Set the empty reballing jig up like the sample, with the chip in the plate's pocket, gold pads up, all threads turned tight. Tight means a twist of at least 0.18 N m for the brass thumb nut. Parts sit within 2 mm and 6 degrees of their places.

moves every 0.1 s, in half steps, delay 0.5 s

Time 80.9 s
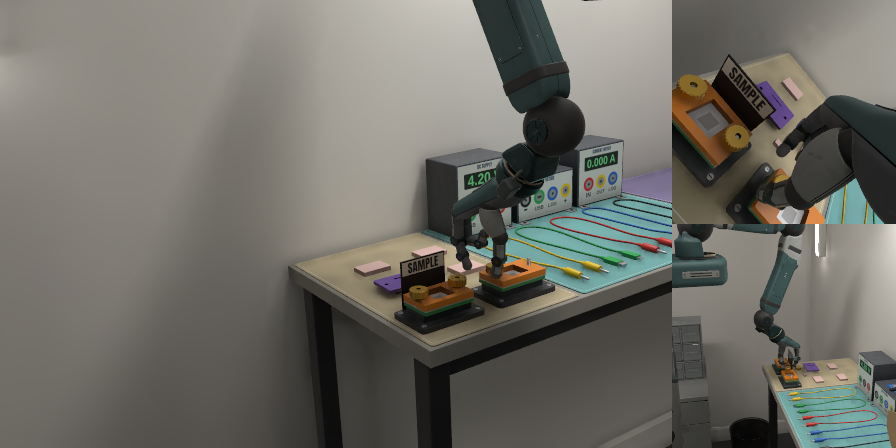C517 R543593496500600501434500575020t514521625i515568625m506544574e546457499

R519500541500512500500i499492499
R469498560500502500500i500494499
R454500526501492498500i500498500
R463500476501486498500
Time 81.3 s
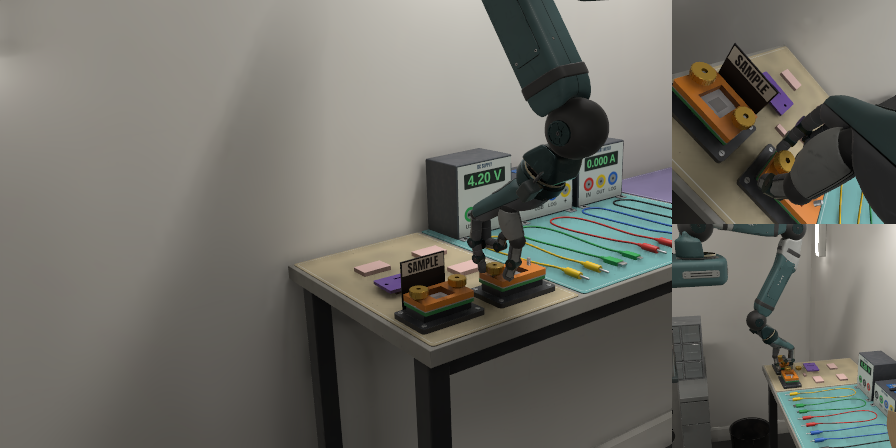C517 R550593493500600500439499579018t517526625i516574626m506544574e548460500

R460500467500482500500i500501500
R452500473500484500500t510503500
R485500460500488500500t511509500
R533500441500496500500t507510499
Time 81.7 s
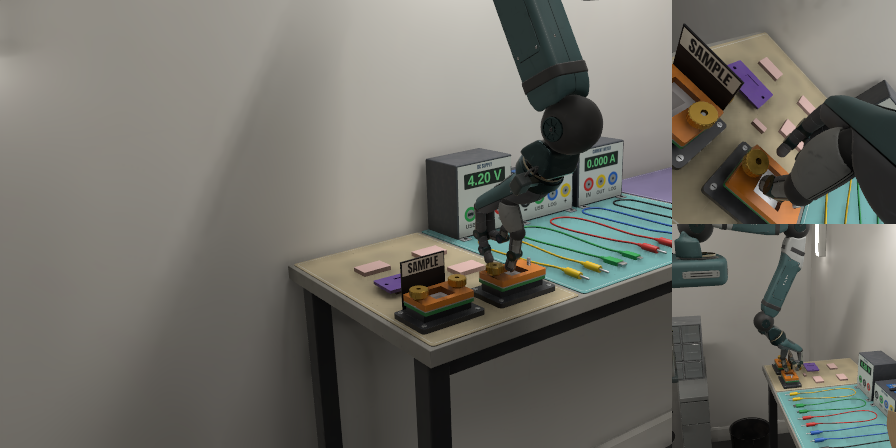C517 R551593502500600500444499583016t515525625i515568625m506543574e554458505

R545498476499508502500t501503500
R537500524499516502500t498500500
R541500536500520500500
R553502526500520500500t498499500i499495499
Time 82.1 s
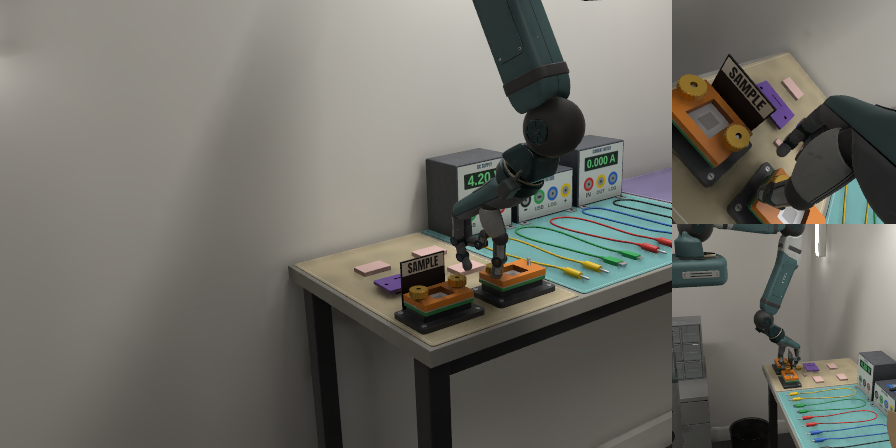C517 R543593496500600500434500575020t514521625i515568625m506544574e546457499

R517500541500512500500t499499500i499491499
R469498560500502500500i500494499
R454500526501492498500i500499500
R463500476501484498500
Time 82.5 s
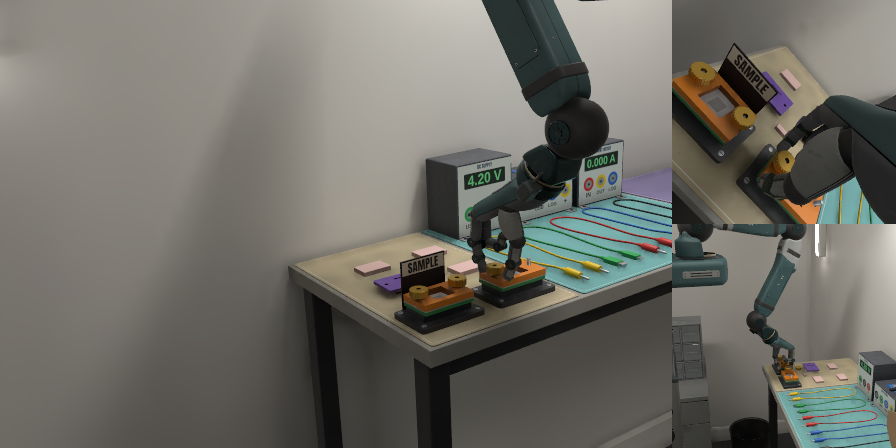C517 R550593493500600500439499580018t517526624i516574626m506544574e548460500

R460500467500482500500
R452500473499484502500t510503500
R486500458499490502500t512509500
R533500441500496500500t507511499
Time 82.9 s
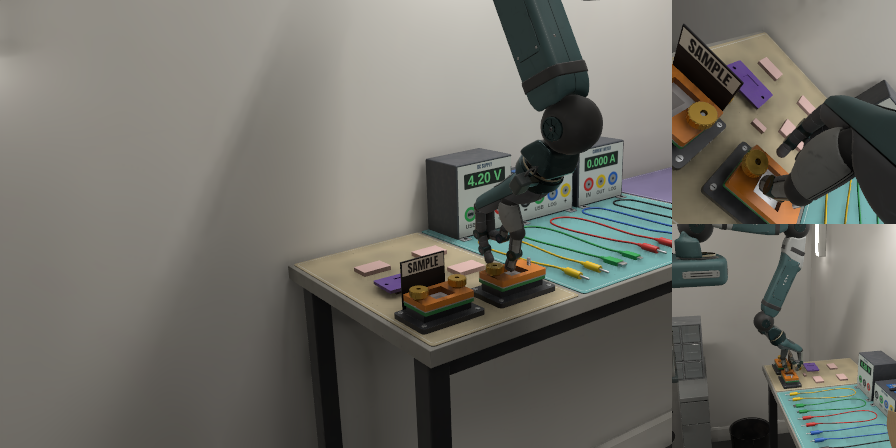C517 R551593502500600500444499583015t515525624i515567625m506543574e554458505

R545500476500506500500t501503500
R536500526500516500500t498500500
R539500535500520500500t497498500
R557500519500520500500
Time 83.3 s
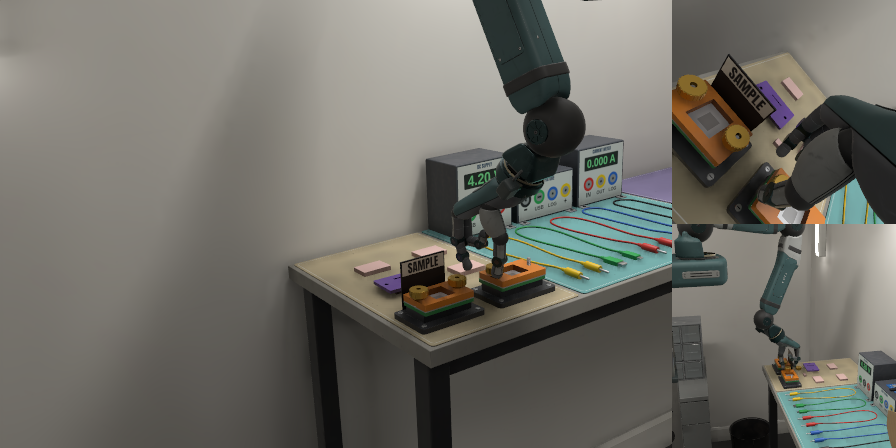C517 R543593496500600500435500576019t514521625i515568625m506543574e546457499

R547500504500514500500i499492499
Ri500493499
Ri500498500
R501502502i500501500
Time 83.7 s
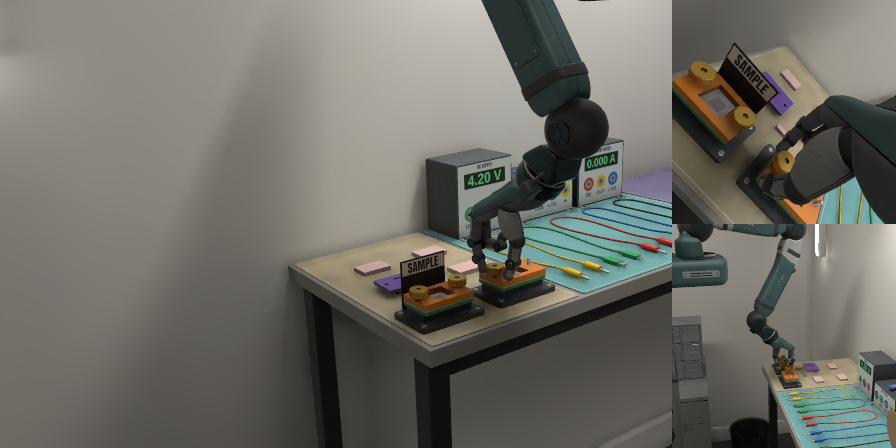C517 R550593493500600501439499580017t517527624i516573626m506543574e548460500

R500500508i500501500
R478500531
R455500551498498499500
R451500523500490500500
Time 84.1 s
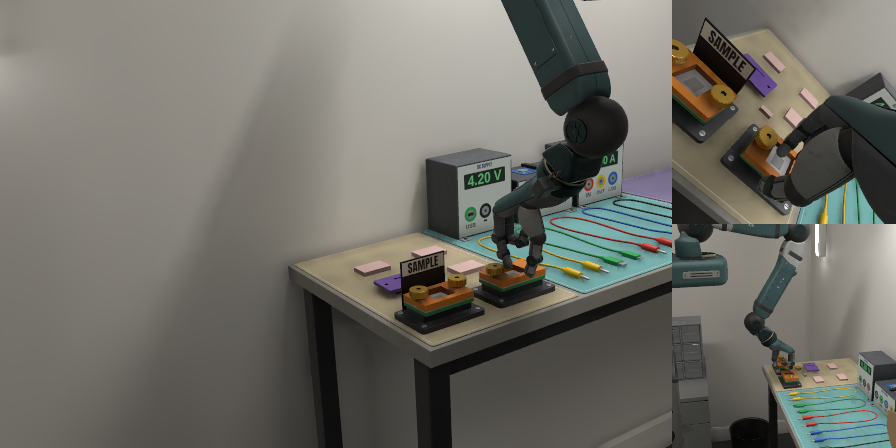C517 R557593494500600500446499584015t515525624i515567625m506543574e555462505

R460498481500484500500
R455498470500482500500
R449498476500482500500t507503500
R481500465t508509499
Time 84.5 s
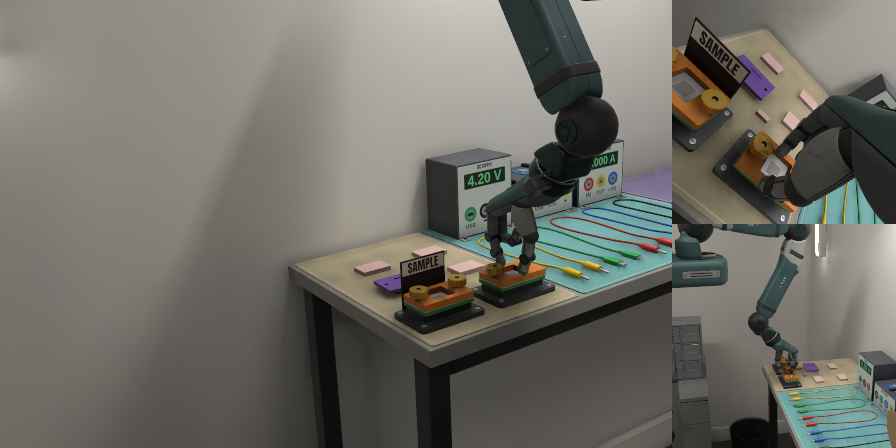C517 R554594499500600500446500584016t515525624i515568625m506543574e555460505

R525500451t505509499
R544500478499506502500t501502500
R543500517500516500500t499500500
R546500529500520500500
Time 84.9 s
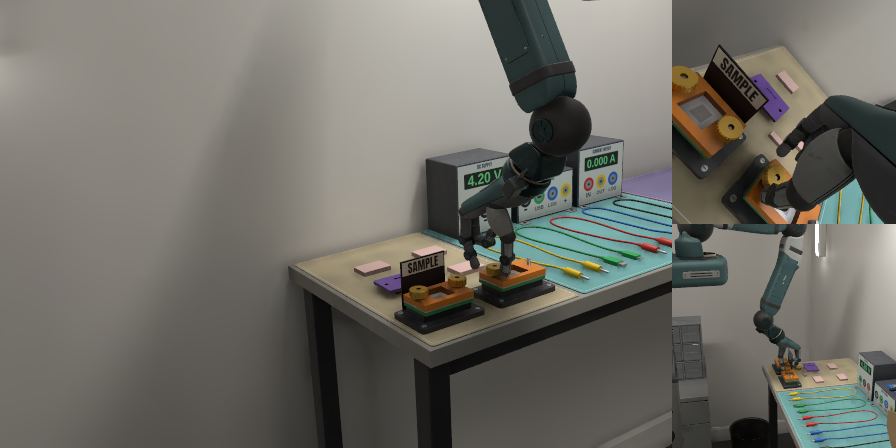C517 R545593497500600500436500577023t511517625i515568625m506544574e548458501

R551502524500520500500
R521502536t499499500i500492499
R475498549500502500500
R458498523501492498500i500499500
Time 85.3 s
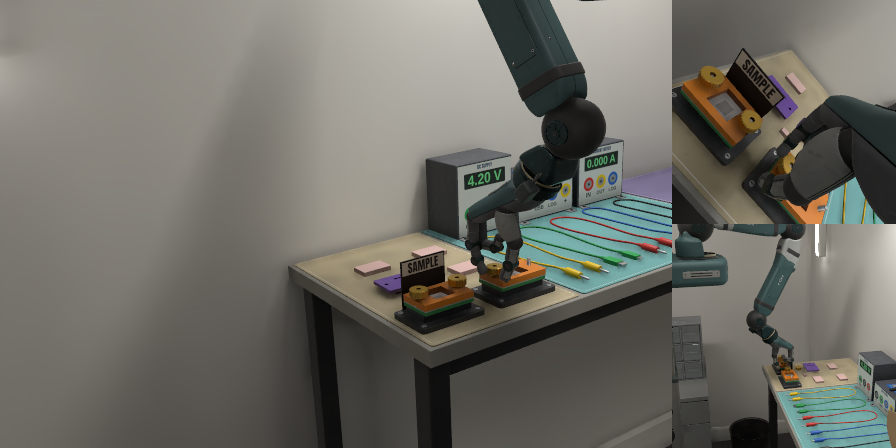C517 R549593492500600500437500578015t517526624i516570626m506544574e546460499

R459500483501484498500
R454500471500482500500
R451500477499484502500t508504500
R482500463502490501500t509509500
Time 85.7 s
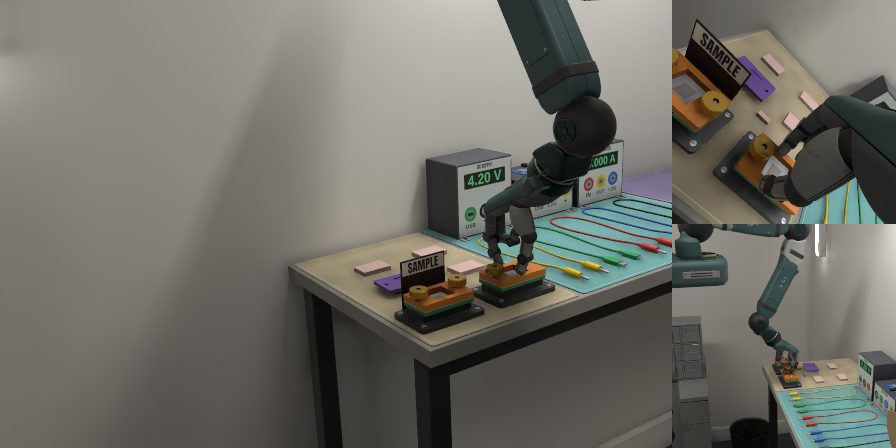C517 R554593499499600500445499584015t516526624i515568625m506543574e555460505

R525500451500496500500t505510499
R544500480500506500500t500502500
R541500517500516500500
R546500529500520500500t498498500
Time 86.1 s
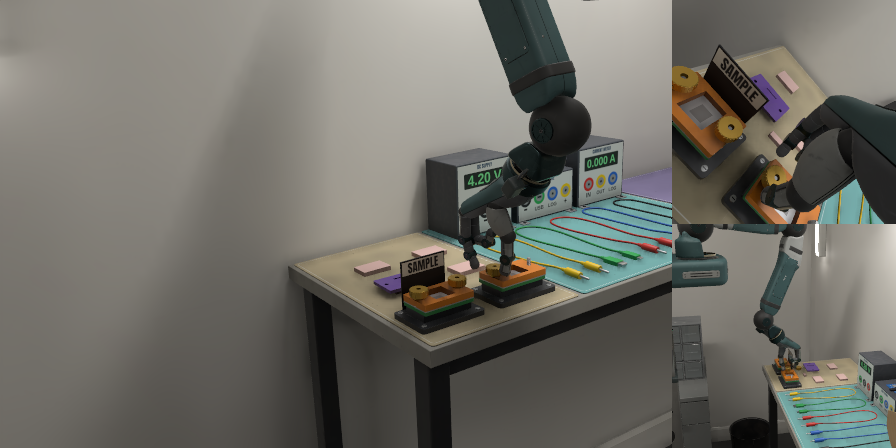C517 R545593497500600500437500577024t511517625i515568625m506543574e548457501

R551500524500520500500
R521500536500512500500i499492499
R477500549500502500500
R458500523500492500500i500499500
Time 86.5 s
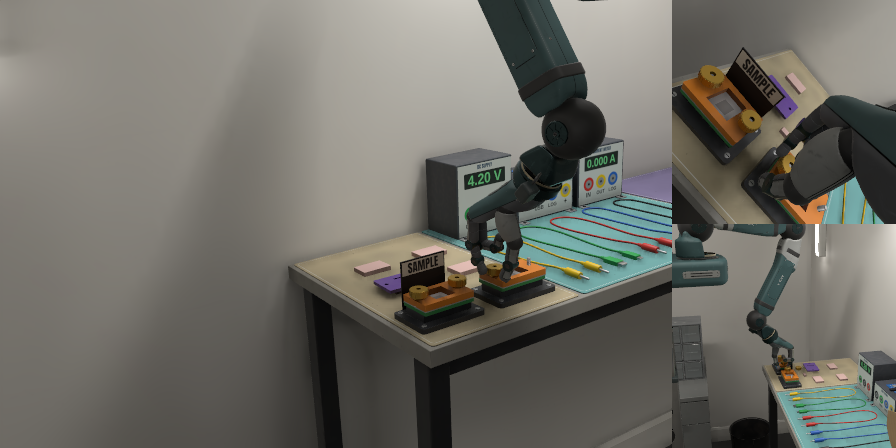C517 R549593492500600500437500577015t517527624i516570626m506543574e546460499

R460500481500486500500
R454498471500482500500
R448500478500482500500t507504500
R472500477500488500500t510509500
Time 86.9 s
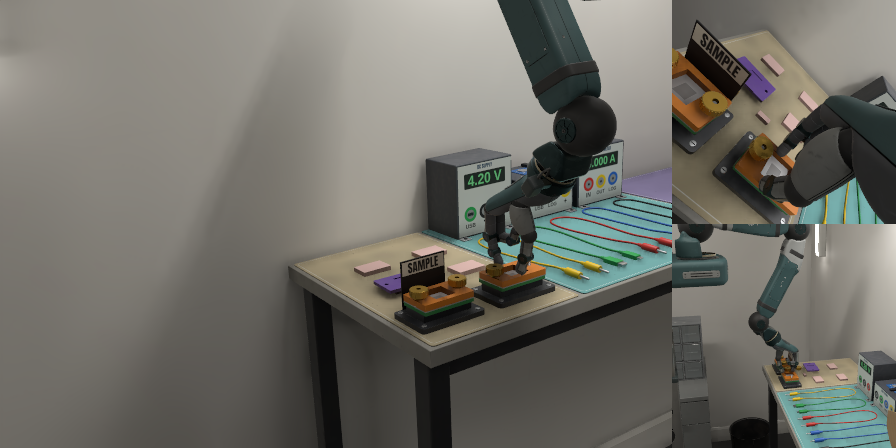C517 R554593499499600500445499584016t516525624i515568625m506543574e555460505

R505500470t506511499
R519500479502494499500t501503500
R514500496507490496500t499500500
R509500505511484491500t498498500
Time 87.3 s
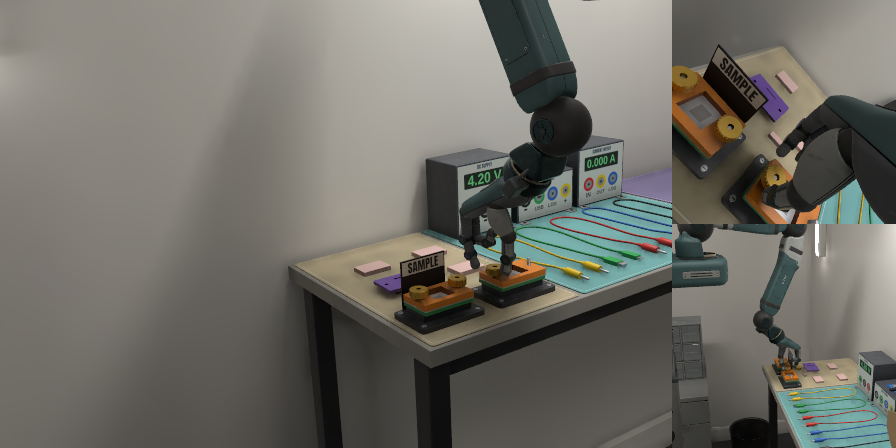C517 R545593497500600500436500577024t509517625i515568626m506543574e549458501

R510502507512480489500
R512502508512480487500t499499500
R512500508514480490500
R509500505511484491500
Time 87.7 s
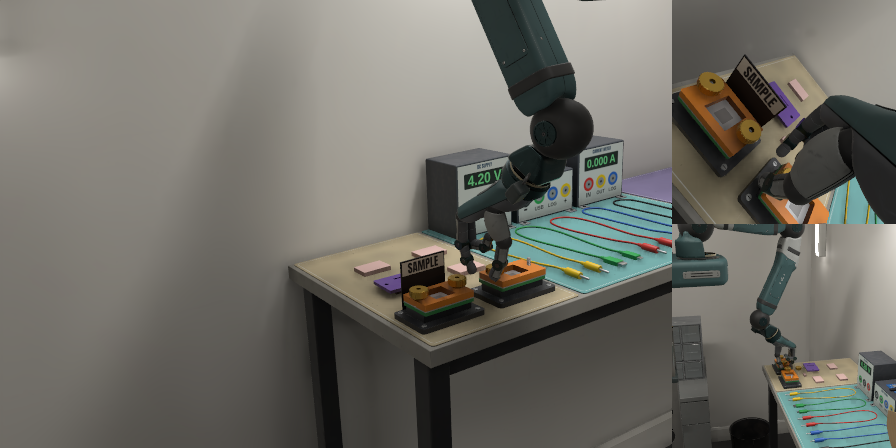C517 R545593493501600502432500573014t517527624i515568626m506543574e545459498

R507502504506488494500
R503500503503494497500
R502500501
R502500501500500500500
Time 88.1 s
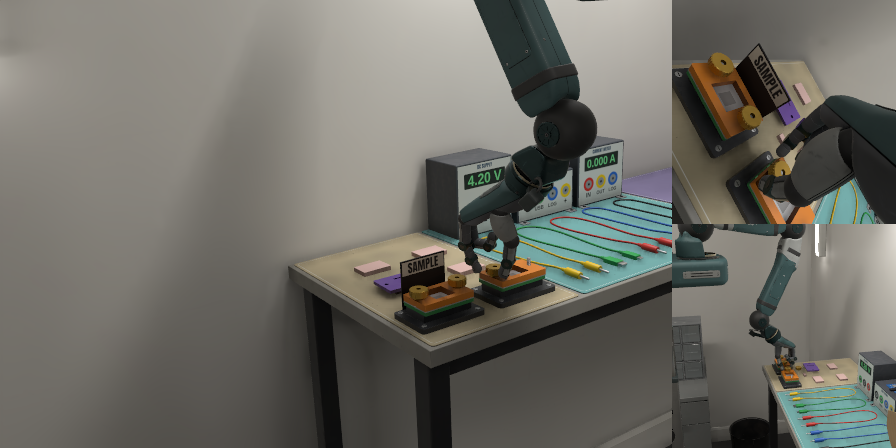C517 R548594495509599512422499563015t516526624i515568626m506543574e546459499

hold
hold
hold
Rt500505500i500495500
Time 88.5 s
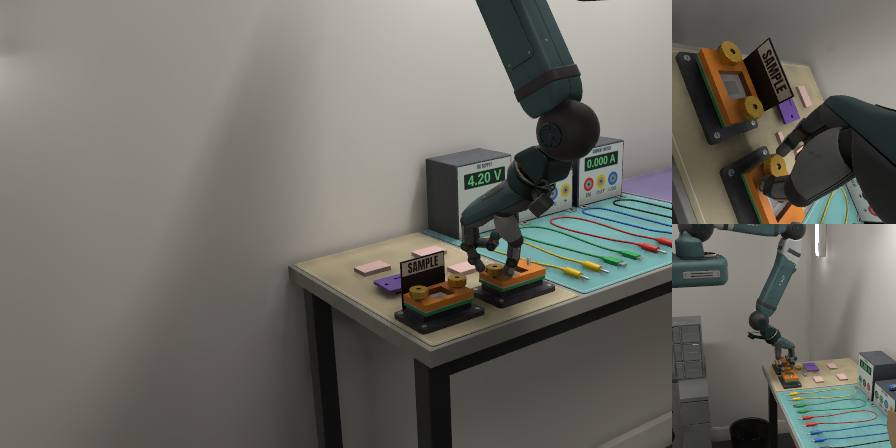C517 R549594496512598517418500557016t515525624i515568626m506543574e547460499

hold
R500500500497506503500i500494500
R500500500492514506500t500501500i500498500
R501500502489522509500t501515495i502484494m500500499
R503500503486528512500t504530488i506470486m500500497
R503498503485530514500t506540480i508461478
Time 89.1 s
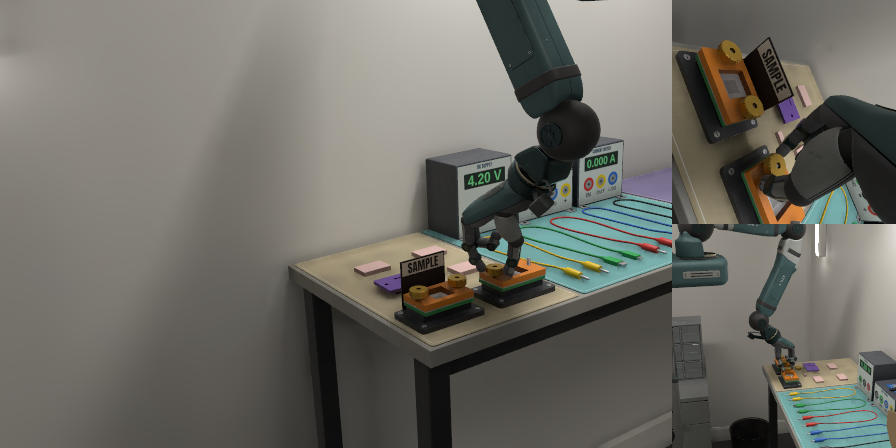C517 R549594496512598517418500557013t515527624i515566626m506543574e547460500

R503498503487530515500t506539481i508463480m500500497
R505498504487532517500i508463480m500500497
R505498504488532517500t509539481m500500497
R505500504488530517500m500500497
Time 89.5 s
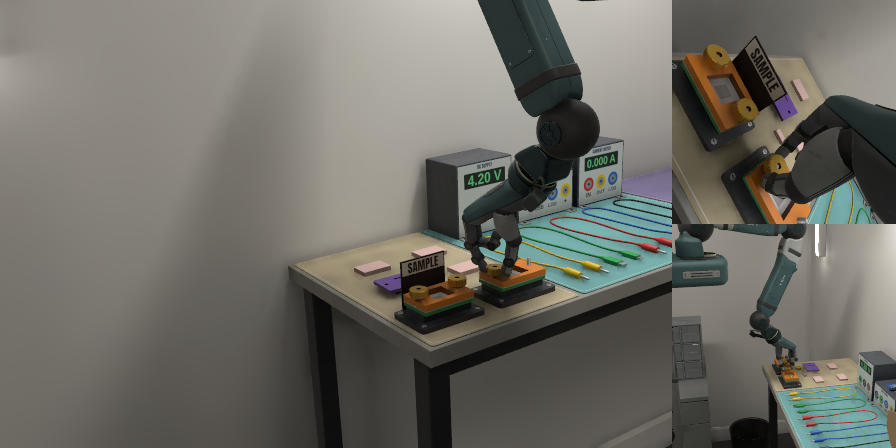C517 R549594496508599510426500567009t515529624i515563625m506544573e548459500

R507500504490530518500
R508500502490530518500t511539481m500500497
R506500502492530520500
R508500502494530521500
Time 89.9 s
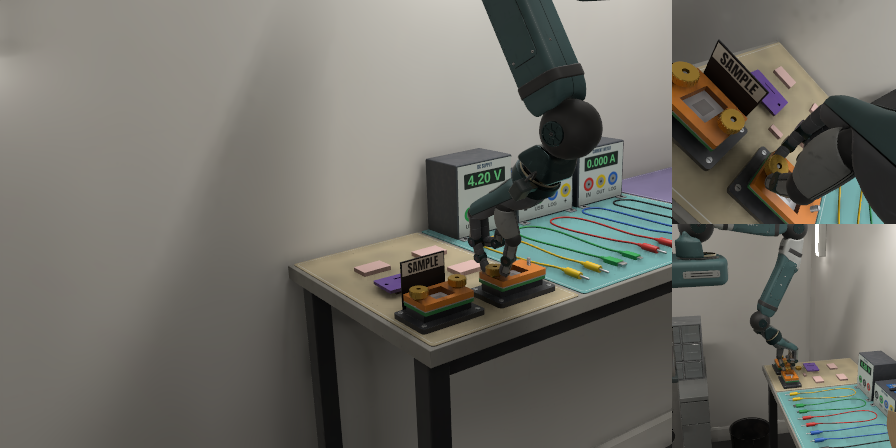C517 R549594496497600499443499582008t511531624i516563625m507544570e550460502

R508500500494530521500t513539481m500500497
R508500500495530524500
R508502500497528524500
R508502500497526524500m500501499
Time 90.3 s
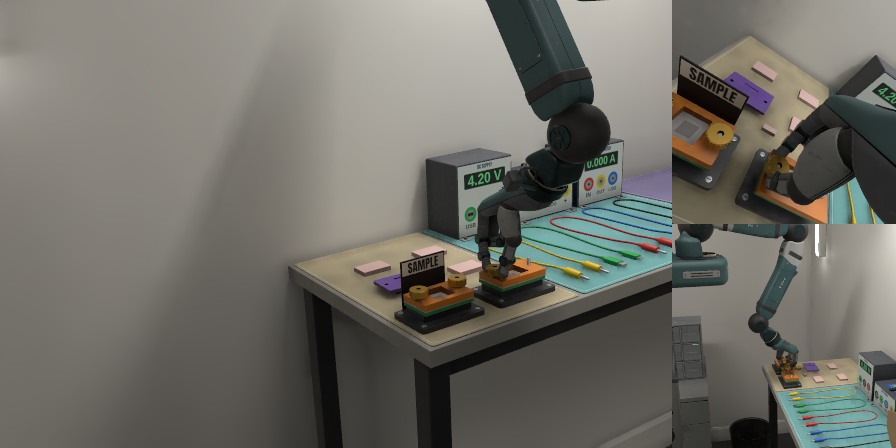C517 R549594496482598493463500593008t510531624i516563625m507544566e551462503

R507502498497524522500
R506502500499518518500
R506502500500512513500t514538481
R506502502500508506500
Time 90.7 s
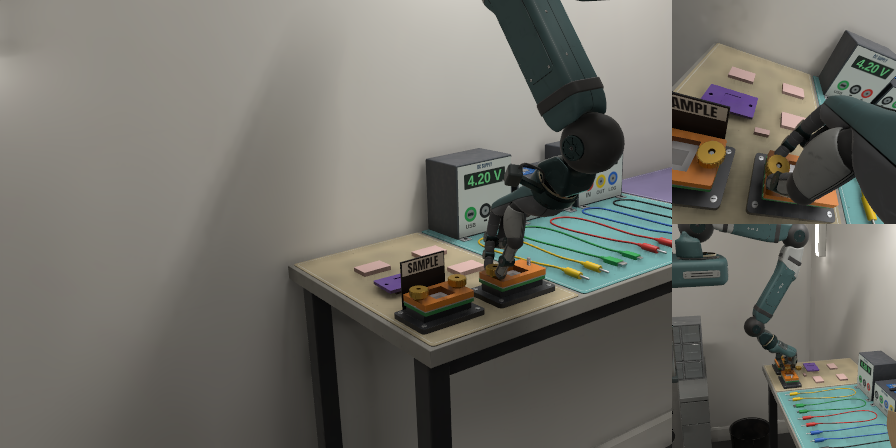C517 R549594496465593495484499599008t511531624i516563625m507544563e553466504

hold
R506498500
hold
Rt507530488i505471487
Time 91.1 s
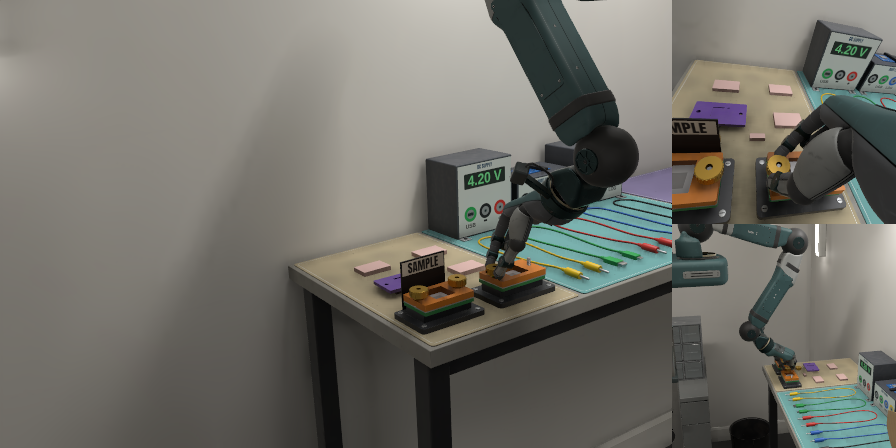C517 R549594496451587499499500600008t510532623i516563625m507545563e555472503

Rt502511497i501489497
Rt500499500i500501500
R506498500502496494500t500497500i501503500
R502498501502490488500t500495500i500505500
R499498502501484482500t500494500i500505500m500499505
R498498501503478478500t499495500i499504500m500499506
R496498501503474476500t499498500i499501500m500500506
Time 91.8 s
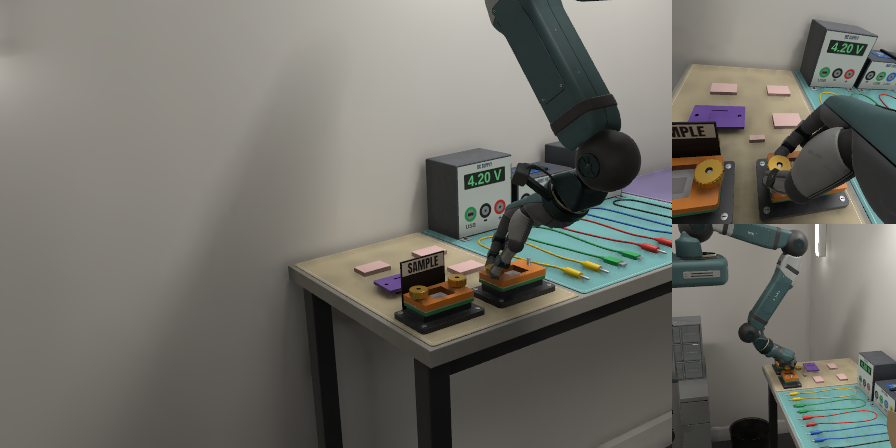C517 R549594496449586500501500600008t516531624i516563625m507545563e555474503

R496498501503472476500m500500506
R496498501505472476500t500501500m500500506
R496498501506472479500m500499504
R496498501506470479500m499500502
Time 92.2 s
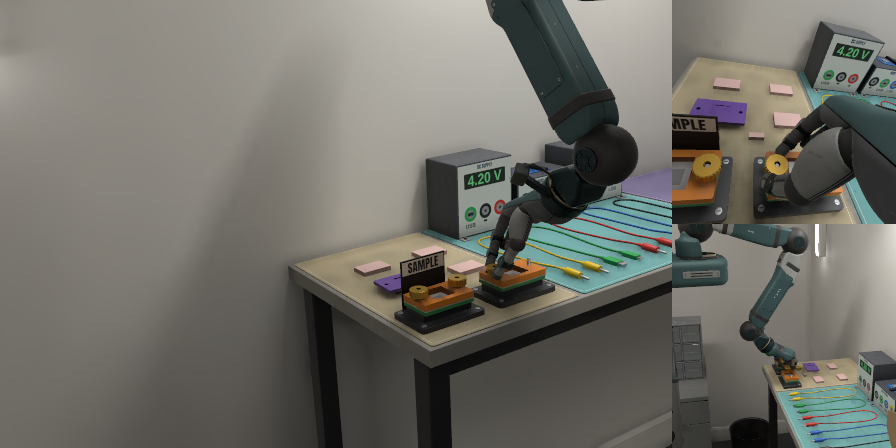C517 R550594496456590498494499600015t516526624i516568626m507545563e555471504

R494498500506470479500m499500501
R494500498508470480500
R497500497510470482500m500500501
R496498499512470483500
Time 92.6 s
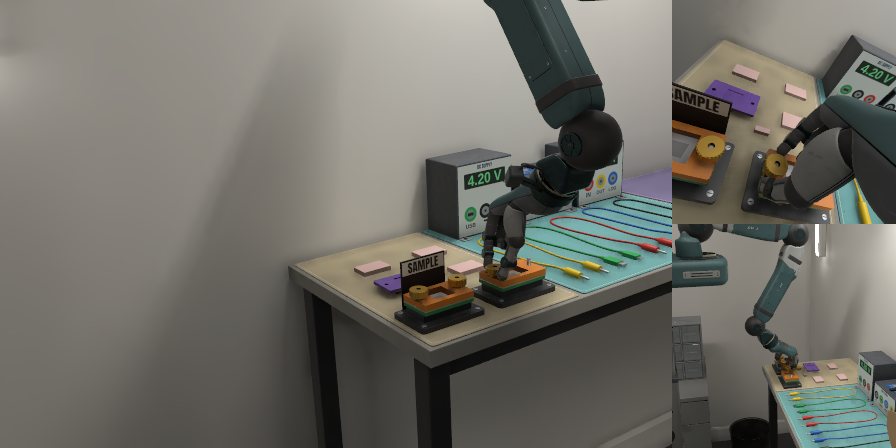C517 R550594496473596494474499597018t515524624i515570626m507544572e553465504

R496500499512468483500
R497500497513468483500
R497500497515470486500
R497500495514472488500
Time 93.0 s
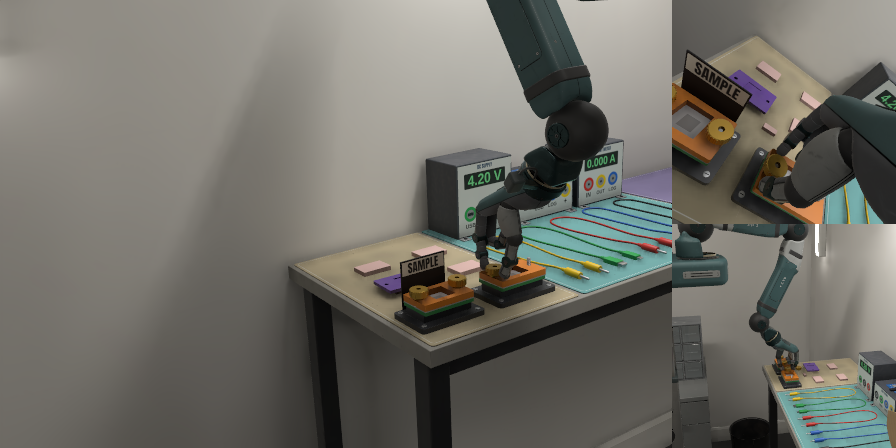C517 R549594496490599495453500588017t515524624i515569626m506543574e551460503

R497500495512472487500
R499500498512478489500
R499500498508484494500
hold
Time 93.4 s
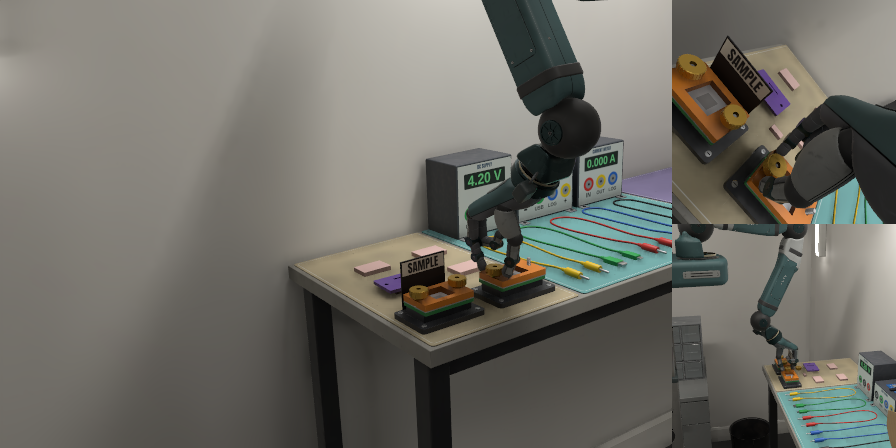C517 R549594496504600504433500575017t515524624i515569626m506543574e549459501

R500500500501498498500
hold
hold
Rt500504501i500494500
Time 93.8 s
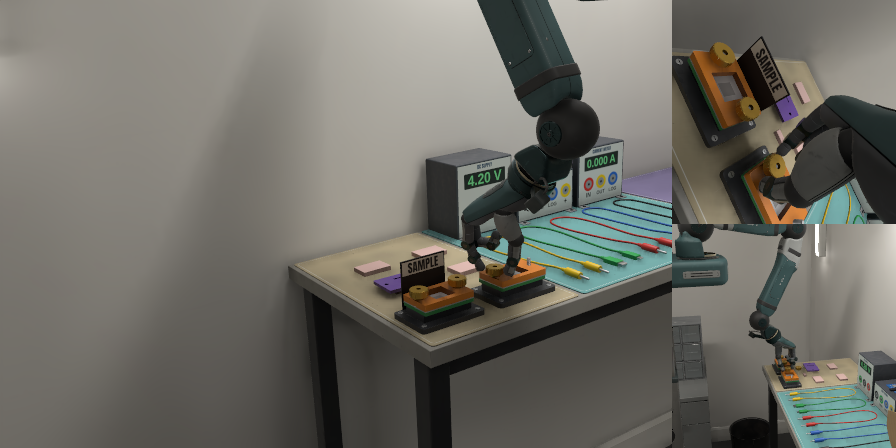C517 R549594496511598515420500560017t515524624i515569626m506543574e547460500

hold
R500500500497506503500t500504500i500494500
R502500501494514506500t500506500i500493500
R501500502488522511500t501508498i501492498
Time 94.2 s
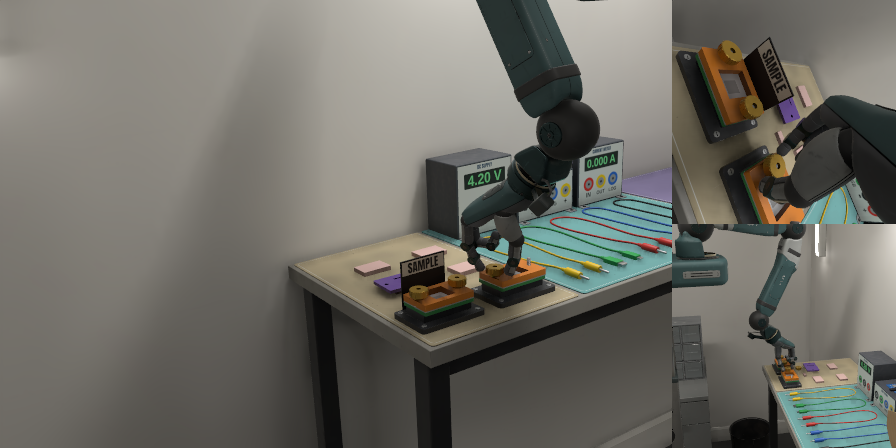C517 R549594496512598517418500557017t515524624i515569626m506543574e547460500

R501500502486528512500t502523492i504477491m500500497
R503500503485530514500t505536483i507464481
R505500504485532514500t507541480i508461478m500500497
R505500504487532515500t508541480i508461478m500500497
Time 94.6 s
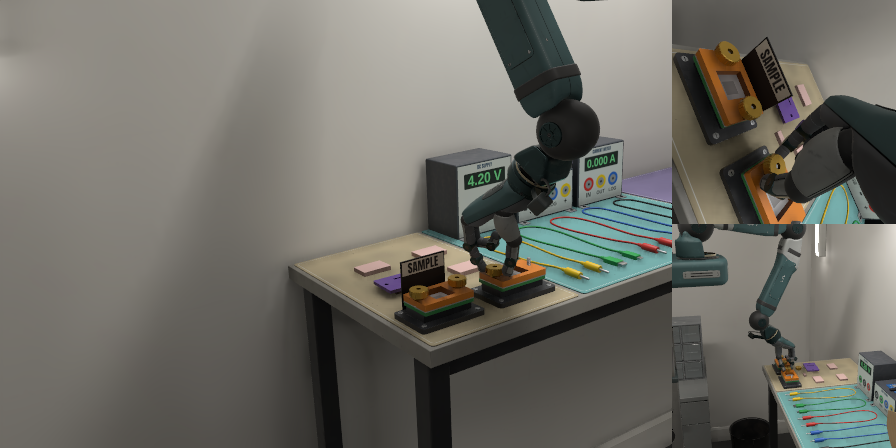C517 R549594496511598515420500560012t515528625i515565626m506543574e547460500

R506500502488530517500m500500497
R506500502488530517500t511541480m500500497
R508500502488532517500m500500497
R508500502490532520500
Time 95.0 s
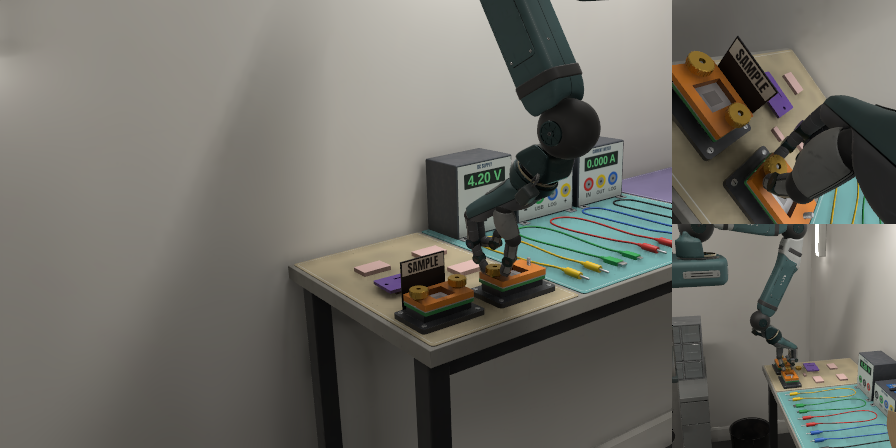C517 R549594496503600504434499575008t512530624i516562625m506543572e549459501

R508500502492530520500t516540480m500500497
R510500501494530521500
R510502501494530521500t519540480m500500497
R510502501495530524500
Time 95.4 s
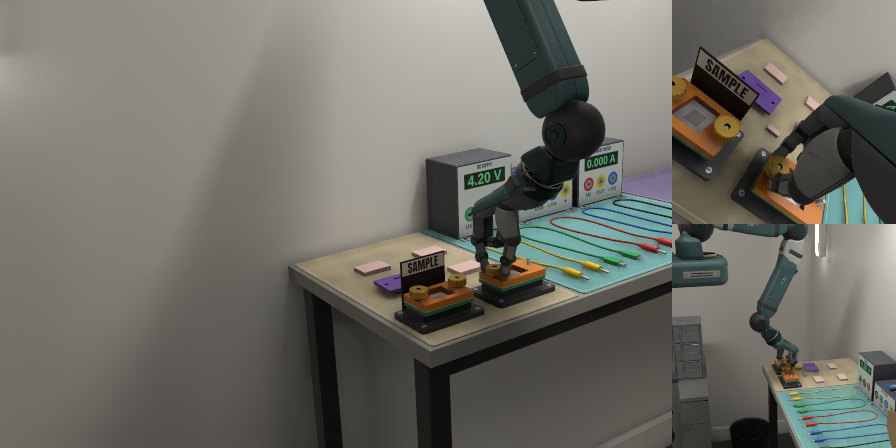C517 R549594496490599495453500588007t508531624i516562625m506544569e550460502

R510502501497528524500t520539480m500501498
R511502499497526524500
R509504499497524522500
R508504500499520518500t520538481m500501499
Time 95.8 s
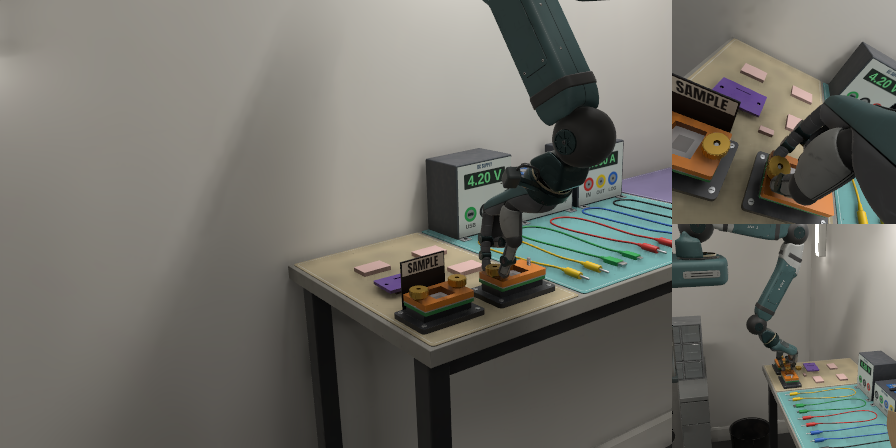C517 R549594496474596493473499596006t505532623i517562626m506544566e552464503

R510502501500514515500
hold
R510500501501504502500
R508500500
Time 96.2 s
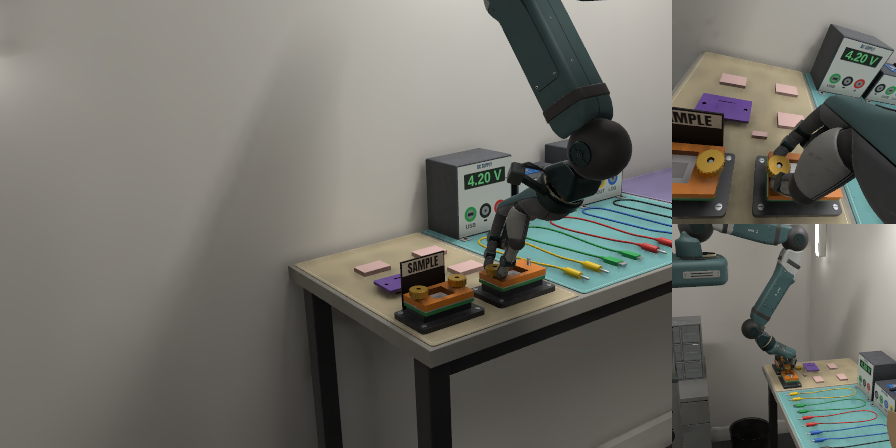C517 R549594496457590497493500600006t507533623i517563626m506545563e554469504

hold
Rt511530487i504469485
Rt504511497i501489497
R508500502t500499500i500501500
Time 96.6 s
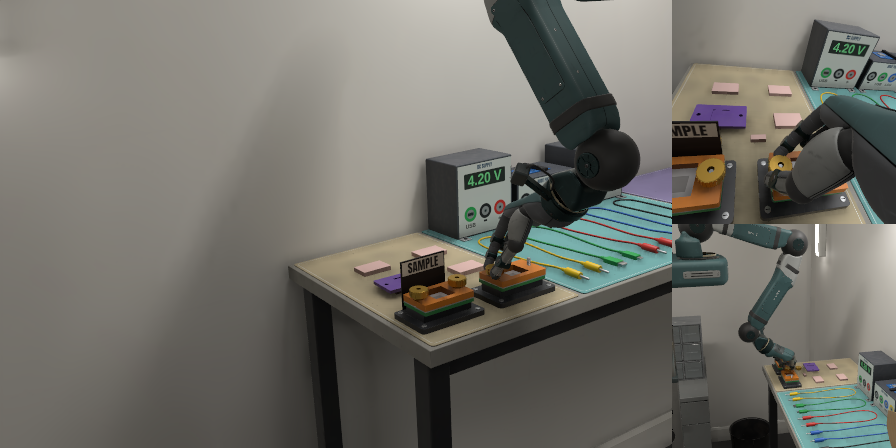C517 R549594496449586500500500600007t513532624i517563626m506545563e555473503

Rt499497500i499503500
R506498502500502500500t500495500i499505500
Rt501491500i499508499m500499505
Rt501493500i498507499m500498507
Rt501496500i499503499m500499508
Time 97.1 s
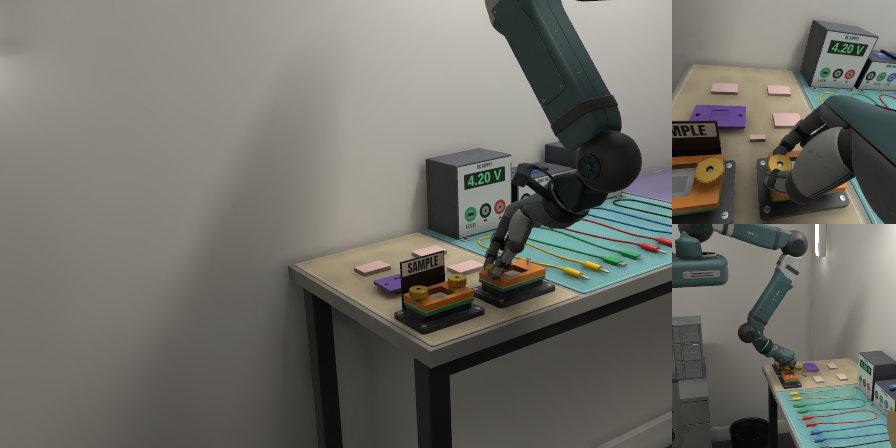C517 R549594496449586501501500600008t514531624i518563626m506545563e555474503

Rt501502500i499497500m500499507
Rm500500505
R498500499501498498500m500500502
R498500499500492492500m500500502
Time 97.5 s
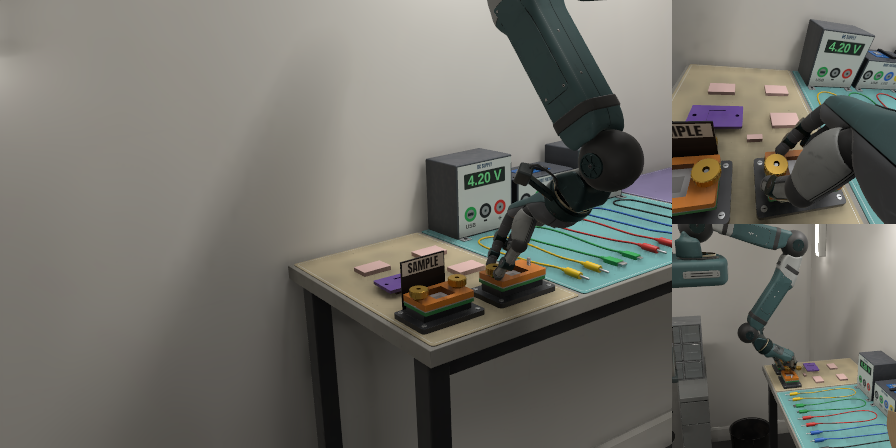C517 R550594496449586501502500600018t514524624i516570626m506545565e555474504

R498500501502486486500
R498498501502480480500
R498498501503476476500
R496498501503474476500
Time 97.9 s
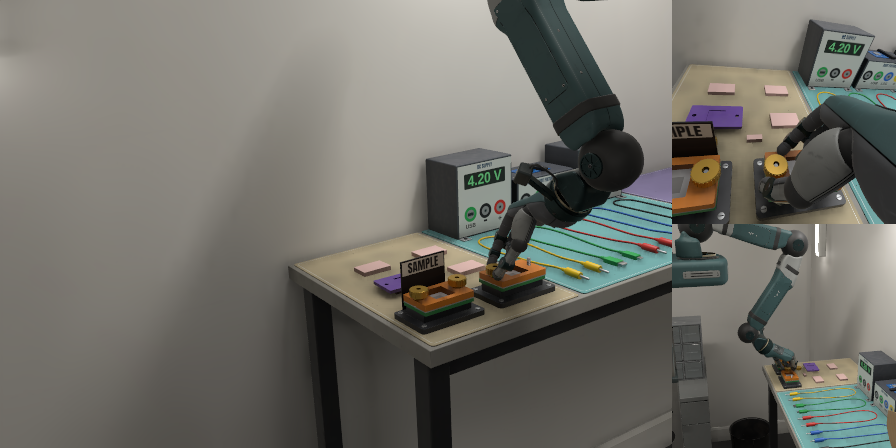C517 R550594496449586501501500600017t515524624i515570626m506543573e555474504

R496498501503474476500
R496498501505472476500
R496498501506472479500
R494498498506472479500
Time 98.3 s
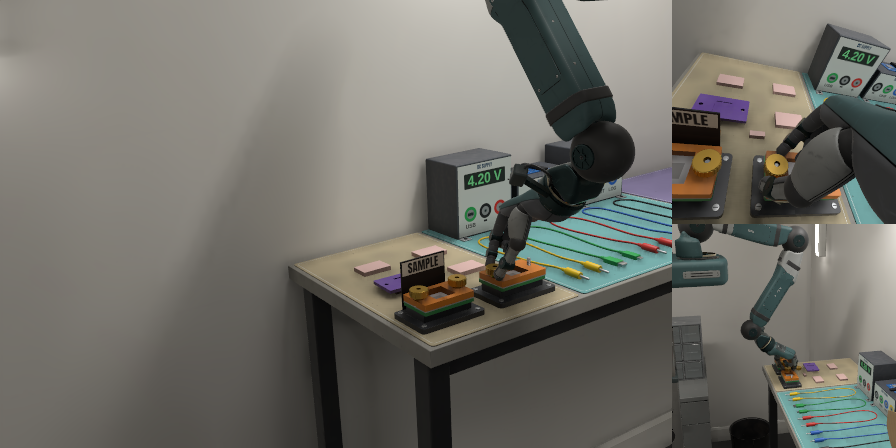C517 R550594496460592497489499599017t515525624i515569626m506543574e555470504

R494498498508470480500
R496500499510470480500
R496500499510470482500
R494500498512470483500
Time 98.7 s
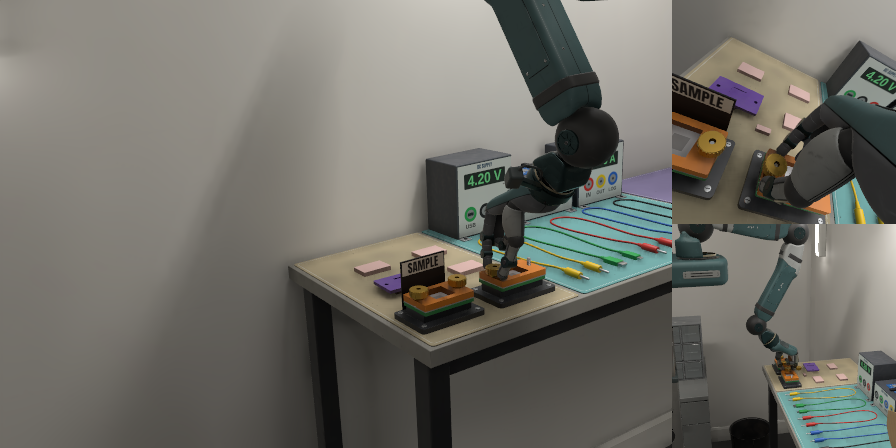C517 R550594496478597494469499595016t515525624i515569626m506543574e553464504

R497500497512468483500
R497500497513470485500
R497500497515470486500
R497500495515470486500
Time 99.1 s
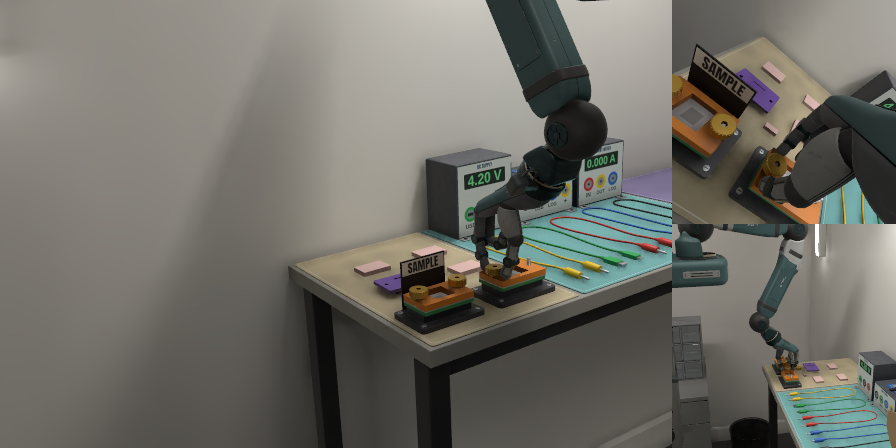C517 R550594496494600497448499586016t515525624i515569626m506543574e551460503

R497500495512474489500
R499500498511482493500
R500500500506488494500
R500500500503494497500
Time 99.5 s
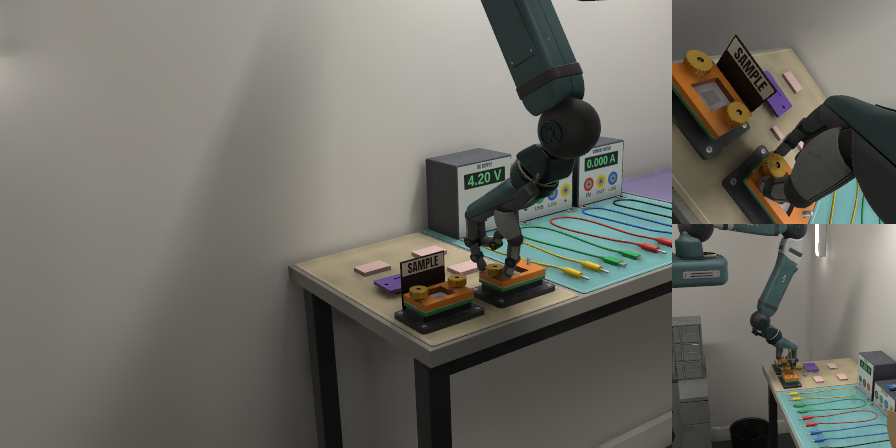C517 R549594496506600507430499571016t515525624i515569626m506543574e549459501

hold
hold
Rt500503501i500494500
hold
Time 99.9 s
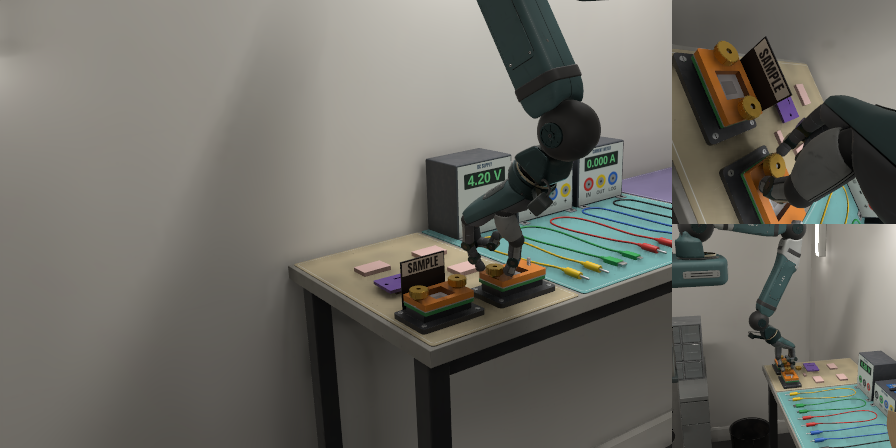C517 R549594496512598517419500558016t515525624i515569626m506543574e547460500

Rt500504500i500494500
Rt500506500i500498500
Rt500502499i500497499
Rt501515496i502484495m500500498
Rt503530488i506469486m500500497
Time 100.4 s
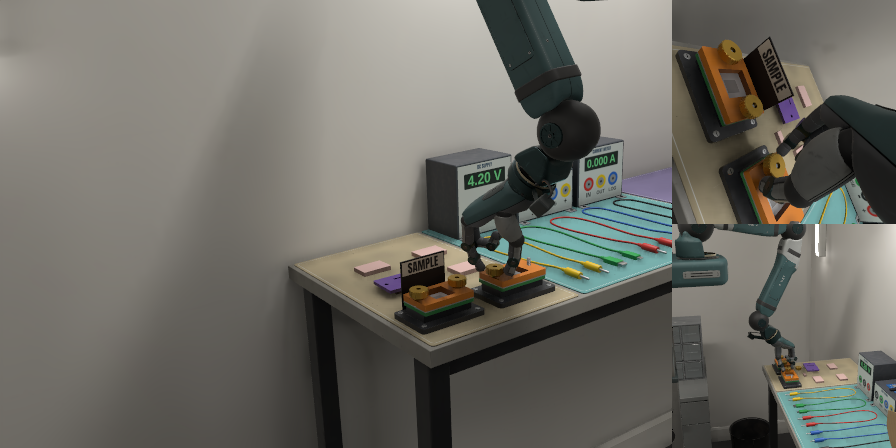C517 R549594496512598518418500557016t515525624i515568626m506543574e547460500

Rt505541480i508460478
Rm500500497
R502498501497506503500m500500497
R502498501492514506500i508461478m500500497
R501498502489522509500m500500497
R503498503486526512500
R503498503485530514500t509539480m500500497
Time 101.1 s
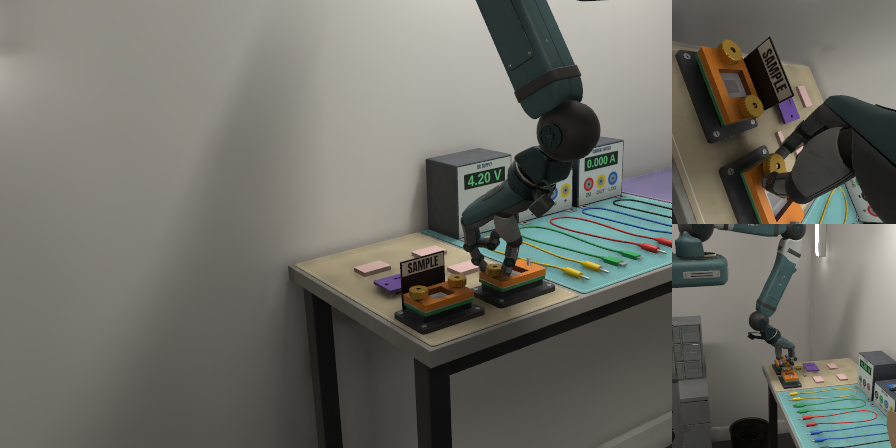C517 R549594496512598518418500557008t515530624i515562625m506543572e547460500

R505500504485532514500
R505500504487532515500m500500497
R505500504487532517500
R507500504488532517500t514539480m500501498
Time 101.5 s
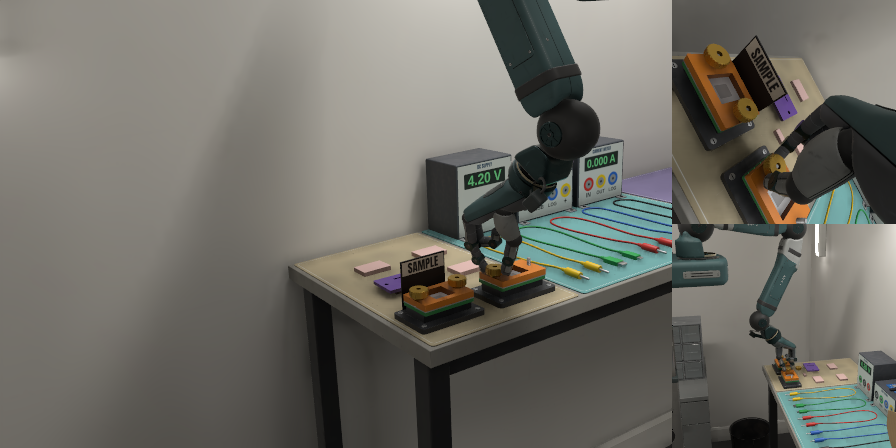C517 R549594496508599510425499566008t512530624i516562625m507543568e548460500

R510500503490532518500
R510500503490530518500t518539481i507462479m500501498
R508500500490530518500
R506500500492530520500
